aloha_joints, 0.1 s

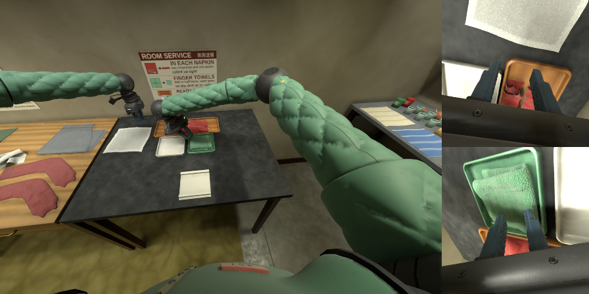R joints 90 4 -109 80 85 -101 74, 786 97 880, 0 -51 -86, -2 86 -51, 26. L joints 103 46 -117 87 99 -72 -53, 879 358 942, 0 0 -100, 100 -1 0, 43. Torso joints 682. Base. Head -7 46. Camera 146 -4 1442, 68 -9 -72, -12 -99 1
[1.796, 0.809, -2.051, 1.517, 1.736, -1.261, -0.933, 0.39, 1.577, 0.077, -1.897, 1.389, 1.492, -1.761, 1.289, 0.23, 0.682, 0.000, 0.000, 0.000, -0.122, 0.799]

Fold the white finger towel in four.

[1.801, 0.810, -2.049, 1.518, 1.739, -1.268, -0.935, 0.39, 1.595, 0.105, -1.870, 1.419, 1.513, -1.714, 1.246, 0.27, 0.678, 0.000, 0.000, 0.000, -0.123, 0.800]
